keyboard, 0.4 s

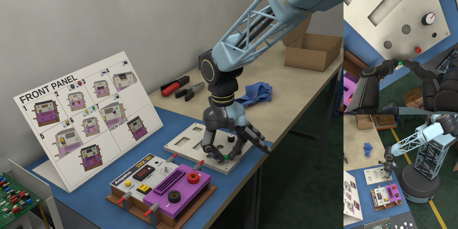R 115 579 783, 5 100 1, 98 -5 20, 9, tips 0 -18 175, 30 121 160, 0 15 178, -30 118 163. Camera 621, -4 48 87, 100 7 0

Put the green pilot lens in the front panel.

> r11 x9 thumb 0 3 -1 index 0 -9 6 middle 0 -2 0 ring 0 -7 6
